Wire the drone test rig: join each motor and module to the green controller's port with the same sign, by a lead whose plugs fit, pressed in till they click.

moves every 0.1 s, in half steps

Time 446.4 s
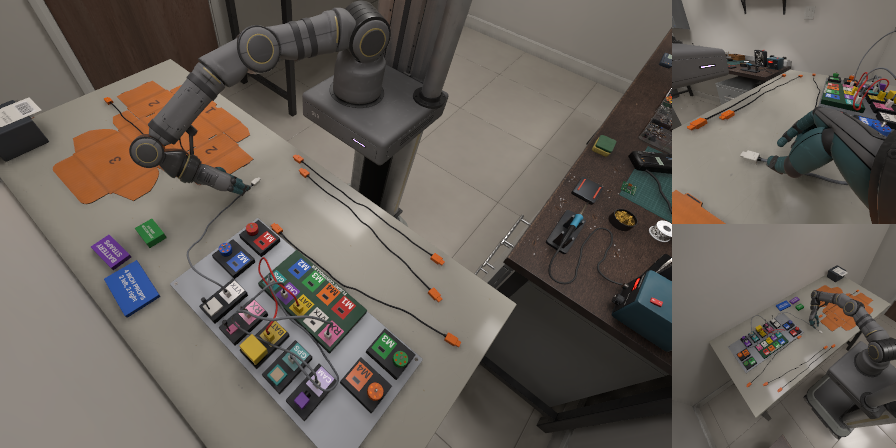C555 R451666392546575547576494435009t512524604i513554605m506537563e461604433

R510514524500502500500
R518520527
R518522527
R517524523
R515524520
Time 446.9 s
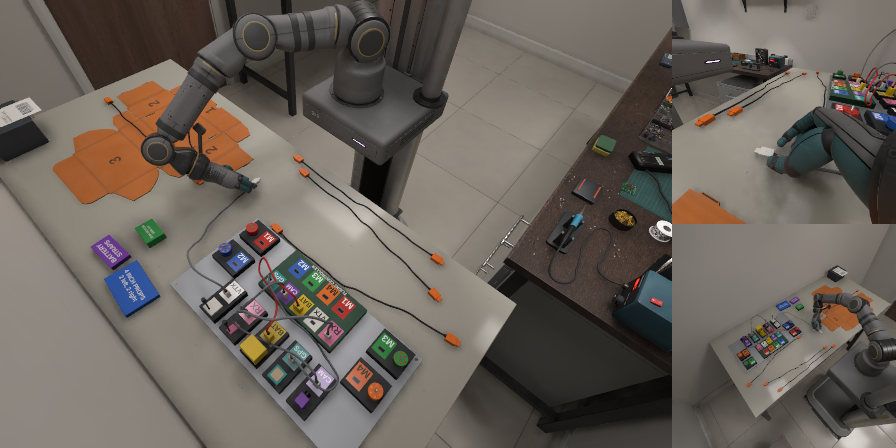C555 R454670398546575547575495435009t512524604i513554605m506537563e459600438

R510520513
R505516507
hold
Rt497500501i500499501
Rt497503501i500497501
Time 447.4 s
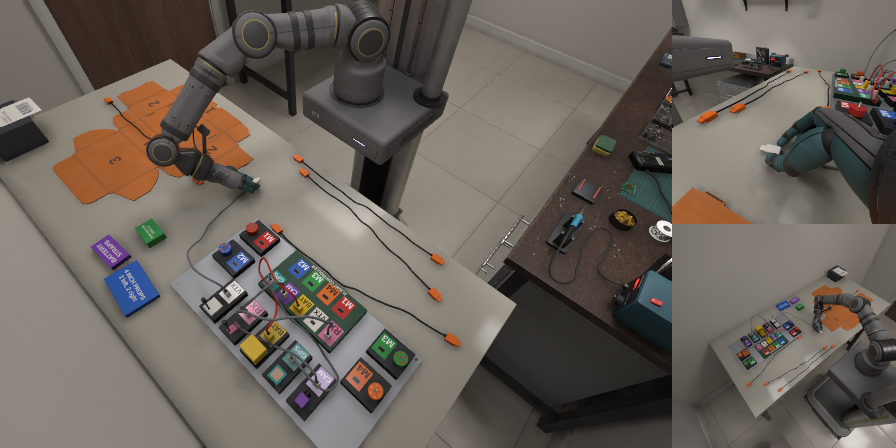C555 R455672399546575547575494435007t516525604i513554605m506537563e459600439

hold
Rt496504500i500494500
Rt496506500i500493500
Ri500492499
Rt497504499
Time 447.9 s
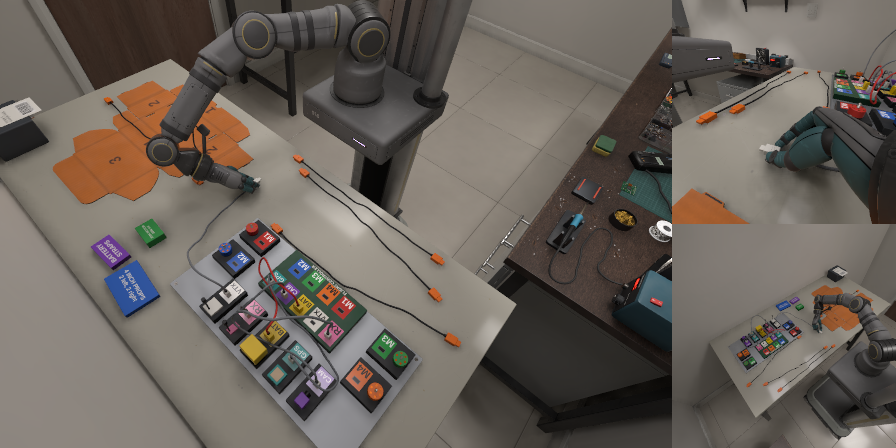C555 R455672399547575547575494435003t516528606i513551607m506537563e459600439

Rt497510496i501488495m500500498
Rt498516493i503481492m500500497
Rt499518493i504480491
R499514507501500502500t499518493i503479491m500500497
R498514505
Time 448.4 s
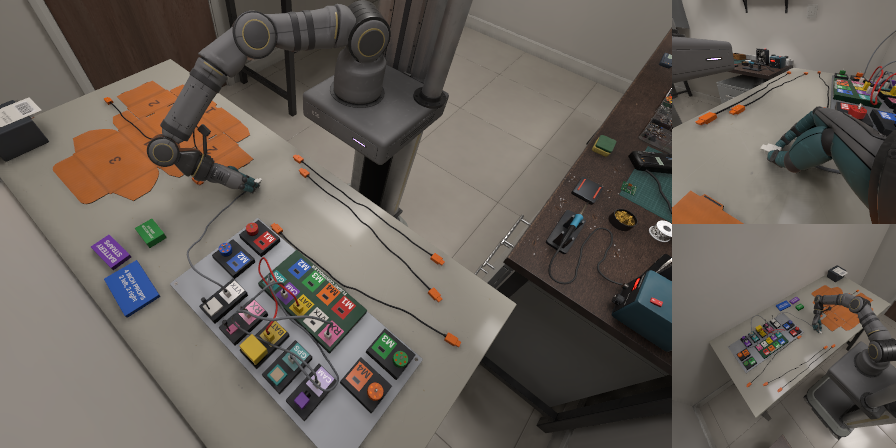C555 R455672399547575546575493435001t515530604i513550606m506537560e459600439

Rm500500497
hold
R502508504
Rt496516494m500500497
hold
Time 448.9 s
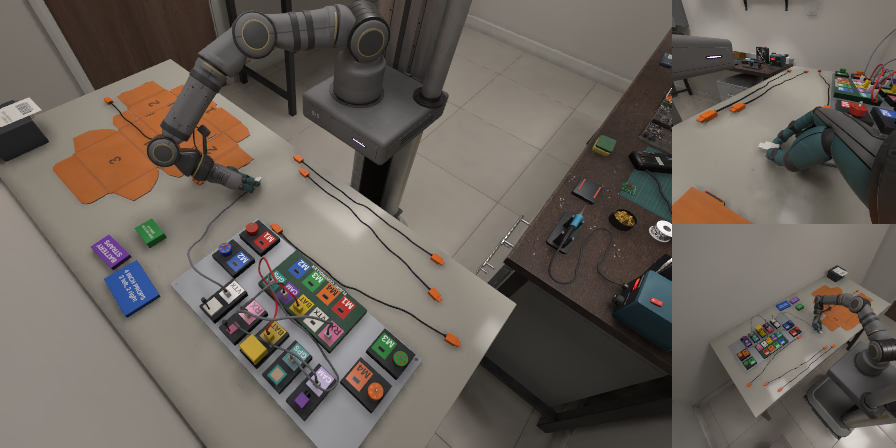C555 R455673399546575547575495435000t518531604i519550607m506537556e459600439

R502500504
R502486504m500501498
R504456498499500503500
R505416491495500504500t500516494
R510380478495498509500t504512496i497484494
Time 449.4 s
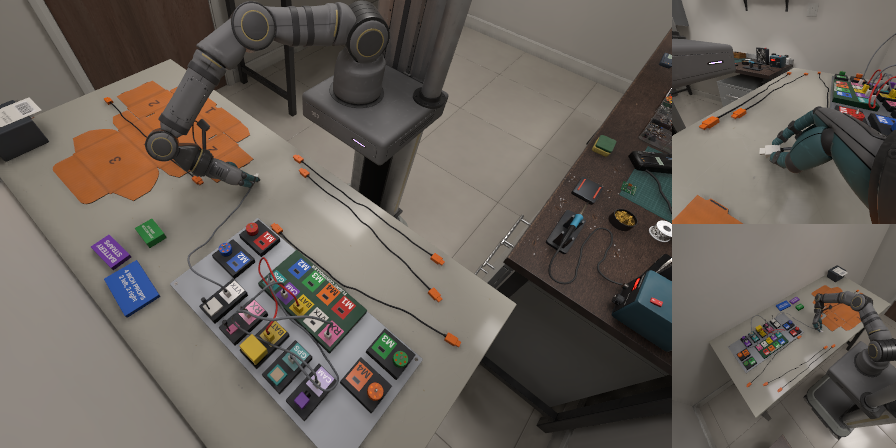C555 R455667399545576546575495435000t511531604i519549606m506538553e459594440

R516360467492500512500t506507498i496489496
R521354454490500517500t506509497i498488495
R527358441487502521500t504512496i501487495
R531364426486502523500t501511497i502490497
R534372413483504527500t499510497i501492497
